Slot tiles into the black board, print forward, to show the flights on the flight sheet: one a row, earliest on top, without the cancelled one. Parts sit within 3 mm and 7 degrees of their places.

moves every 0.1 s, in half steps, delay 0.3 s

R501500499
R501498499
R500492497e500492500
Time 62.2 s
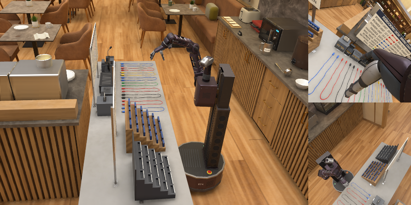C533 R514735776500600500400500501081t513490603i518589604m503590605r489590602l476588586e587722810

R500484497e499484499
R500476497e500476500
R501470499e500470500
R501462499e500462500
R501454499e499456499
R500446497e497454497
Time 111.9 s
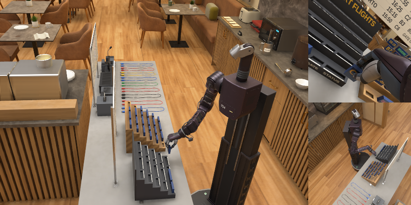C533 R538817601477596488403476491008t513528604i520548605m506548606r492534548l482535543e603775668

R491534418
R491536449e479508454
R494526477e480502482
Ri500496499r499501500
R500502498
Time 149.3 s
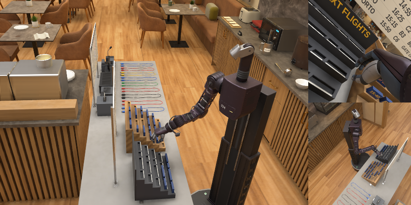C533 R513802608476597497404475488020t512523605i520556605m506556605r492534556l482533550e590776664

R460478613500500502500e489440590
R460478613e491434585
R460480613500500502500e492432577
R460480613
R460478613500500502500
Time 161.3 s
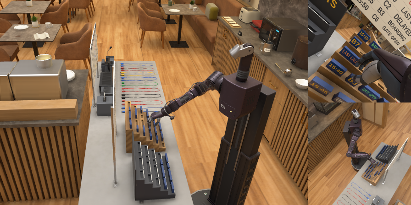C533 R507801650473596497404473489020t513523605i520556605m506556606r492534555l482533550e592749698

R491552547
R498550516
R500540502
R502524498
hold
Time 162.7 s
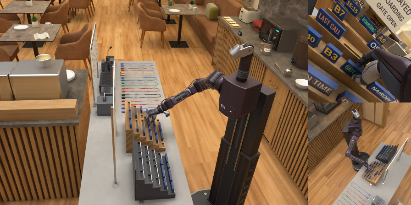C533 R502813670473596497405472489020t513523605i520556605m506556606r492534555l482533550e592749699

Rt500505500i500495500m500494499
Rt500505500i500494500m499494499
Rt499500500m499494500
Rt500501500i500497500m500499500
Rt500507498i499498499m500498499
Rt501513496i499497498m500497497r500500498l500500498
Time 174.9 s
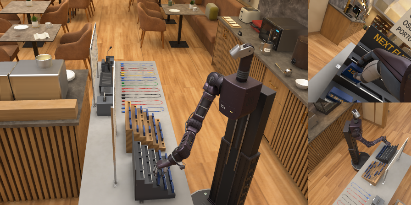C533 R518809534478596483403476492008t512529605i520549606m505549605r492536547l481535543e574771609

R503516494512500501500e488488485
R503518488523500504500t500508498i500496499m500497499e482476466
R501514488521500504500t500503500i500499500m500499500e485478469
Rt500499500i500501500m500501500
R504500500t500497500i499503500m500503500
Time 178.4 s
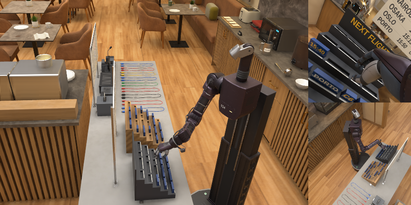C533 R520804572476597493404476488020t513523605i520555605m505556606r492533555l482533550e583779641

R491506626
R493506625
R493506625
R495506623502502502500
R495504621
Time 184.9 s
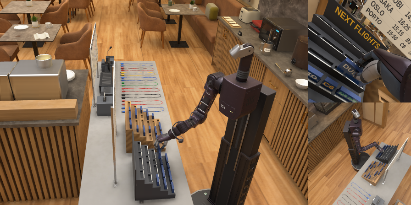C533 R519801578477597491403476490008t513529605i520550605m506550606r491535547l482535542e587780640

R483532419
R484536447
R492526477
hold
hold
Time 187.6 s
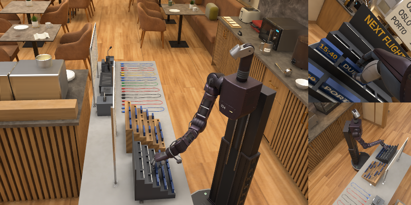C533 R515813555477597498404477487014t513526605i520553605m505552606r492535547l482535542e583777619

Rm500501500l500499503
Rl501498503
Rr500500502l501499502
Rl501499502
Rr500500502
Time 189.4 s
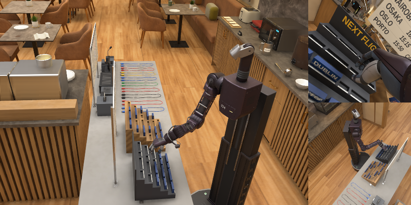C533 R510796575477597498404476487020t513523605i520555605m505556606r492534555l482532550e579778635

R444464596
R444464596500500502500
R444464596500500504500
R444466596498502504500
R452482598
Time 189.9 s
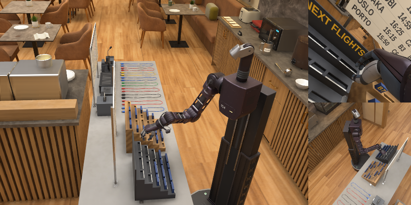C533 R496788599475597497404474488020t513523605i520555605m505556606r492534555l482532550e574775650

R463508604
R478536593
R491550565
R497552532
R501546508e513504507
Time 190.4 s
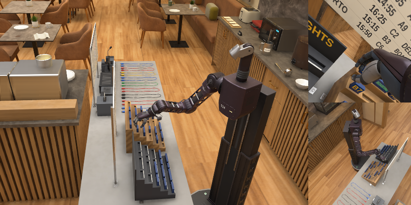C533 R484785623473596496404473489020t513523605i520555605m505556606r492534555l482532550e572769666

R502532498
R502516498
R502506500
hold
hold
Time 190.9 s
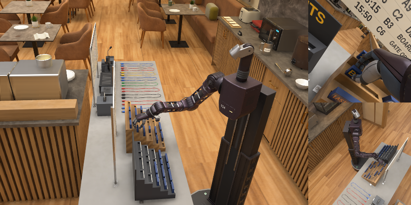C533 R484795629473596496404473489020t513523605i520555605m505556606r492534555l482532550e575770668

Rt500506499i500495500m500494499
hold
Rt500506500i500495500m500494500
Rt500504500i500495500m500495500
Rt500498500i500495500m500501500
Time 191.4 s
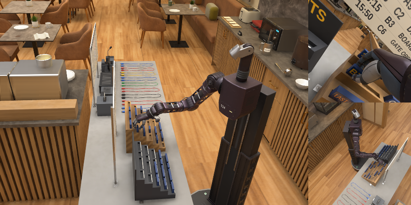C533 R484796629473596496404473489013t513527604i520552605m505552605r492534555l482532550e575770668

Rt500503499i499498499m500498499
Rt501509497i499498498m500497498r500500498l500501499
Rt501512496i499498498m500495498l501500498
R502496498t501510497i499497499r500500497
R502482498i499496499l501500498
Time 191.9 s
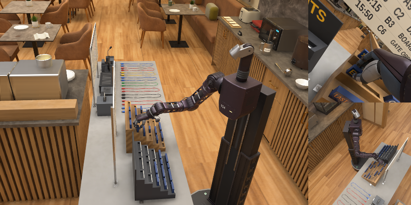C533 R484796629473596496404473489010t513527604i520549605m505550605r492534555l482532549e575770668

R504464498t500508498r500500498l501500498
R517448494r500500498
R537442484r500500498l500500498
R557454454
R568472424r500500498l500500498
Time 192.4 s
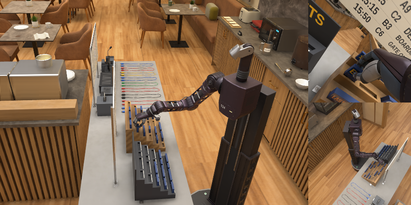C533 R484790629473596496405472489008t513529604i520550605m506550605r492533552l483533546e574769669

R565498409496500498500
R553518410494500497500
R543532415491500495500r500501498l500501499
R542534417489498495500
R544534417489498495500
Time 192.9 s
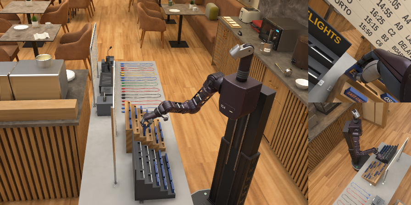C533 R498786613473596495404473490008t513529604i520550605m506550605r492533549l483533544e579774661

R545534415489500495500
R545534415490500497500e531516448
R543536415490500497500r499501499l500501500e527512453
R539544413e508504465
R531552414496500498500e489500473
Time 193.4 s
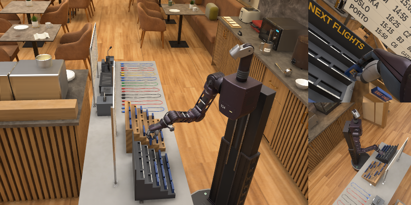C533 R508794593477596486403476491008t513529604i520550605m506550605r492534548l482534543e586779647

R519556432e482498480
R505552455e485498488
R502534478e489498495
R501514492
hold
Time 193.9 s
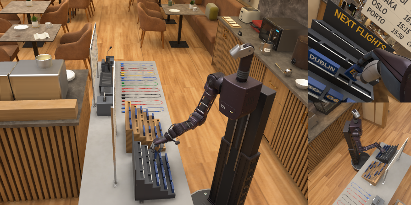C533 R514806576478596483403477492008t513529604i520550605m506550605r491535547l482535543e586780641

hold
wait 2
R498504498502498498500
R496510498502498496500
R494512501
R498512502
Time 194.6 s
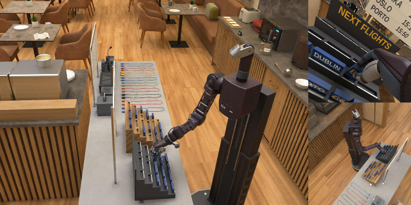C533 R514808575478596483403477492008t513529604i520550605m506550605r491535547l482535543e585780641

R500510504
R502512504504498500500
R501516494516498502500
R502518484528500503500t501506498i500498499r500501500
R502514484524500503500t500502500i500499500m500499500
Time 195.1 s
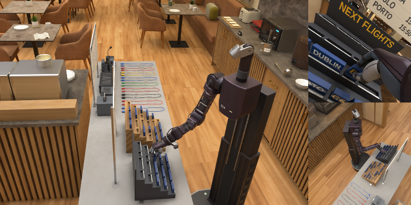C533 R513810576480597483403478491008t513529604i520550605m506550605r491535547l482535543e584780641

R503504492512500503500t500499500i500501500m500501500r500499500
Rt500497500i500503500m500504500r500499500
R502500500t500496500i500505500m500505500
Rt500496500i500504500
Rr500500502l500500501
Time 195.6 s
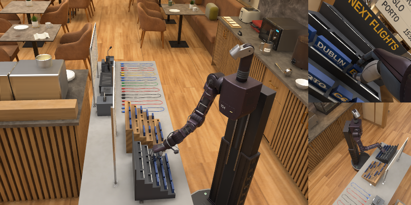C533 R513813574478598497403478487011t513527605i520551605m506551605r491535547l482535543e583779636

Rr500499503l501498503
Rr500501504l500499504
Rr500500505
Rl500500502
Rr500499503
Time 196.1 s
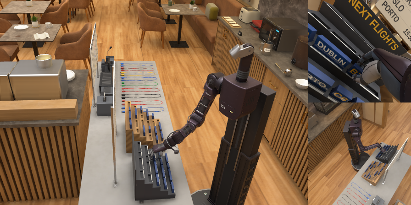C533 R513814574478598497403478487019t513523605i520555605m506555605r491534550l482533545e583779636

Rr500500502l500500501
Rl500500501
R502488500r500500501l500500501
R502466500l501500501
R507450507
R516448520
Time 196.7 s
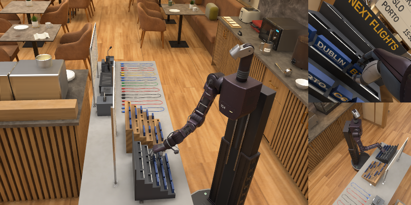C533 R513813574478598497403478487019t513523605i520555605m506555605r492534555l482533549e583779636

R523462548l500500501e522504540
R523480584e541506566
R518496609
R510506616500500502500
R504510612500500504500
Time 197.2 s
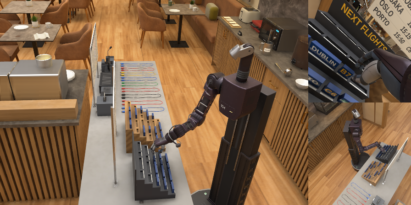C533 R516803583478598497403478487019t513523605i520555605m506555605r492534556l482533550e586780643

R502510610
R501510608500502504500
R502510610500502504500
R503510608500502504500
R504510610500502504500e530448589
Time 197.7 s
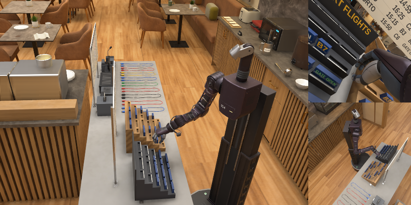C533 R517805611476597497404476487019t513523605i520555605m506555605r492534556l482533550e594775667

R501510608
R501510608500500504500
R495518609
R488532612
R484544594
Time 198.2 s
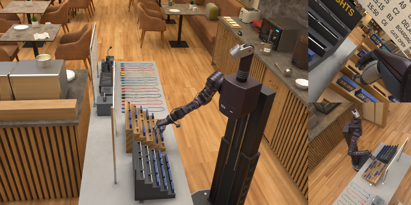C533 R518808637473596497404473488019t513523605i520555605m506555605r492534556l482533550e601763687

R489552564
R495552531
R499546508
R500532498
R502516496
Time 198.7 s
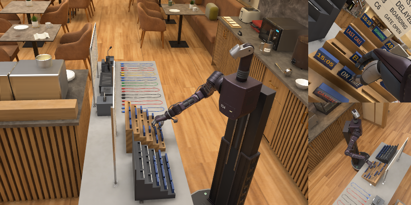C533 R515818657473596496405472488019t513523605i520555605m506555605r492534556l482533550e604758692

hold
hold
hold
hold
hold
hold
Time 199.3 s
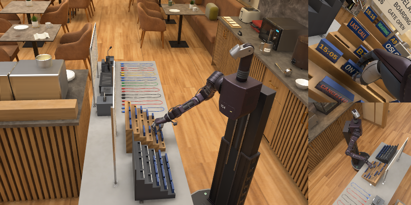C533 R515822657472596497405472488019t513523605i520555605m506555605r492534556l482533550e604760690

R498498498
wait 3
Rt500505500i500496500m499495500
hold
Rt500505500i500495500m500495500
Rt500505500i500495500m500495500
Rt499500500i500495500m500499500
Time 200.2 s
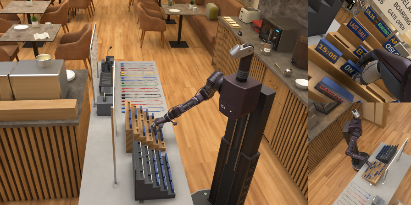C533 R515822657472596497405472488015t513525605i520553605m505553605r492534556l482533550e604760690

Rt500503499i500499500m500498499
Rt501508498i499498499m500497498r500500499l500500499
Rt501512496i499497498m500496498r500500497l500500498
R500498496t501510497l501500498
R500482496t501510497i499495498m499495498l501500498
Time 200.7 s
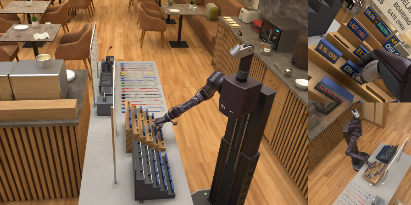C533 R515822657472596497405472488010t513527605i520550606m505550606r492534555l482533550e604760690

R502464496m499494498r500500498l501501498
R513444493r500500498
R526434479r500500498l500500498e513470527
R527430447e507486511
R521436413m500496498r500500498l500500498e493512489
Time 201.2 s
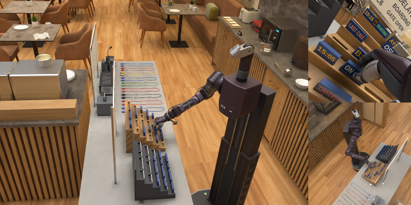C533 R515817657473596497405472488008t513529605i520550605m505549605r492534552l482534547e605758693

R507456393498500498500e476538464
R495478392496500496500e465548451
R489490395494500497500t500510497r500501498l500501498e460550442
R489492397494500497500e461550438
R491492396494500497500e461548432
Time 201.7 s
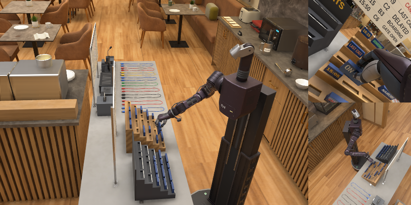C533 R520804641473596496404473489008t513529605i520550605m505549605r492534549l482534544e602761689

R493492394494500497500
R491492396494500497500
R491494394494498497500r500501499
R485502395
R479512400
